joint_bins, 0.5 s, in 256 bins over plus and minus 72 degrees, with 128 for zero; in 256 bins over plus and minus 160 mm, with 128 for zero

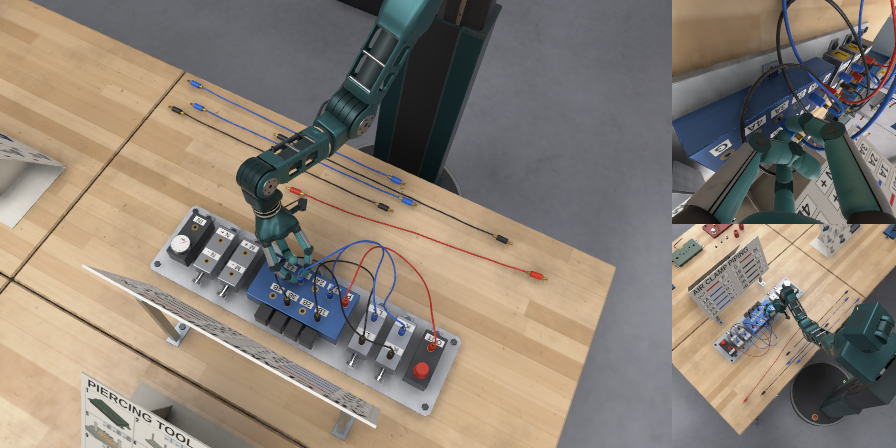R joints 16 31 75 12 -105 -70, 597 -15 72, 41 66 -63, 37 51 78, 19, tips 0 29 107, 10 6 151, -11 7 152. Torso joints 690. Base. Camera 975 245 1233, -40 -19 -90, -46 89 2

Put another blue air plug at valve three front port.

128 128 129 128 128 128 58 128 127 126 145 138 133 109 138 133 128 128 128 128
